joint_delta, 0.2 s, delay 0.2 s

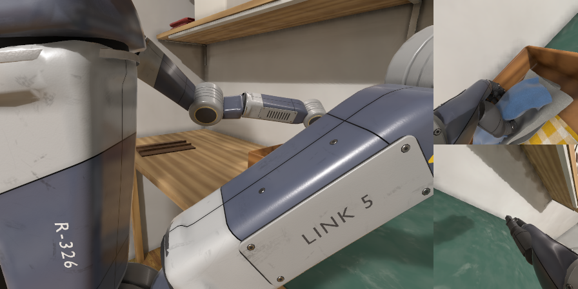R joints 28 8 -7 120 7 -69 -5, 492 -331 924, 37 -9 -92, 89 -23 38, 28, tips 55 104 74, 27 144 97, 4 149 107, -17 145 98, -40 123 85. L joints 3 60 -42 29 6 -43 36, 761 156 794, 15 10 -98, -98 -11 -16, 52, tips 15 -13 125, 21 -81 125, 4 -81 125, -13 -81 122, -28 -84 109. Torso joints 553. Base. Camera 126 -371 1070, 35 90 -27, 93 -36 1

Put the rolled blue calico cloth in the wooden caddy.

R500500500500500500500499t501500500i500500500m500502497r500500500l500500500 L500501502503505491494506t500504500i500497500m500497500r500497500l500497500 B500500500
